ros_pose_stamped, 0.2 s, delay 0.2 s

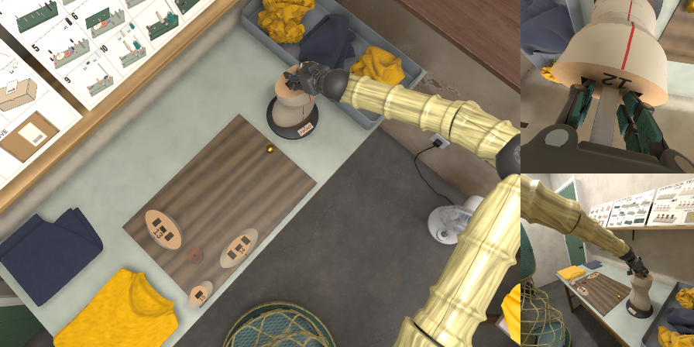R 895 -457 303, 66 13 -74, -18 98 1, 47. Base. Camera 375 -90 1452, 24 -11 -97, -43 -90 -1
pose: {position: {x: 0.8949, y: -0.4568, z: 0.3033}, orientation: {x: -0.084, y: 0.930, z: 0.035, w: 0.357}}
gripper: {position: 0.0468}
base: {forward: 0.0000, left: 0.0000, turn_left: 0.000}

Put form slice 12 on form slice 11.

pose: {position: {x: 0.8953, y: -0.4570, z: 0.3014}, orientation: {x: -0.085, y: 0.929, z: 0.030, w: 0.358}}
gripper: {position: 0.0622}
